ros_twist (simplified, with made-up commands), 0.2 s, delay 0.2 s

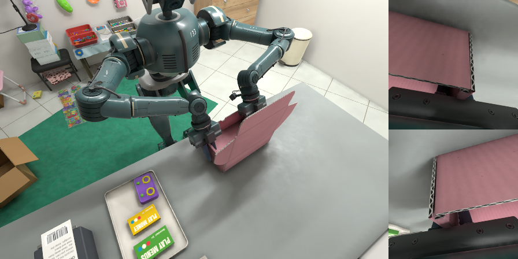R 517 -119 25, 50 1 -87, -2 100 0, 18. L 506 116 23, 48 1 -88, -2 100 0, 13. Base. Camera 793 -362 661, -52 32 -79, 54 84 -2

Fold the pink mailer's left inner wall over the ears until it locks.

right_twist: {linear: {x: 0.000, y: 0.000, z: 0.005}, angular: {x: 0.00, y: 0.00, z: 0.00}}
right_gripper: {position: 0.018}
left_twist: {linear: {x: 0.000, y: 0.001, z: -0.002}, angular: {x: 0.00, y: 0.00, z: 0.00}}
left_gripper: {position: 0.018}
cmd_vel: {linear: {x: 0.000, y: 0.000}, angular: {z: 0.00}}
